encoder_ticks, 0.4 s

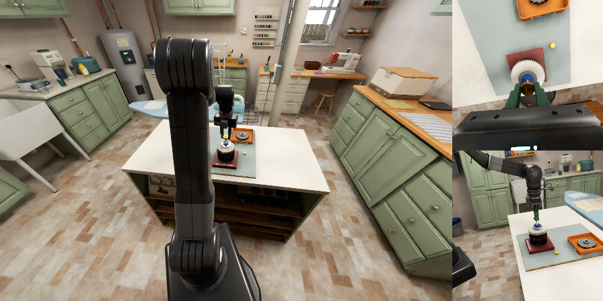R joints 22 33 78 0 69 -167, 513 -251 191, 0 0 -100, -57 -82 0, 27. Torso joints 481. Camera -90 -30 669, 70 -26 -67, -35 -94 0
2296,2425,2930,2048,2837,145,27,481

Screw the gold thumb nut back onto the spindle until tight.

2296,2434,2938,2048,2819,145,0,481
